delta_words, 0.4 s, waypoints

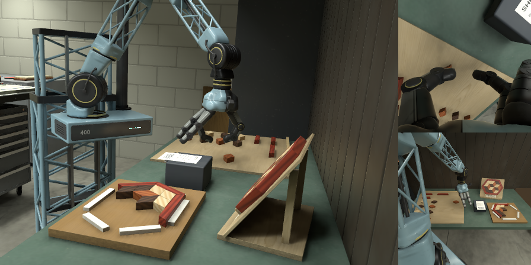R 79 268 1110, 0 100 -1, -98 0 -21, 33, tips 0 -30 158, 30 123 159, 0 27 161, -30 124 157. Base. Camera 361, 1 21 98, 100 -6 0

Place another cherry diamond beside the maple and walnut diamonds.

R right 43 down 27 away 60 tipaway 1 ccw 3 open 1t500500500i500503498m500500500r500499501 B500500500
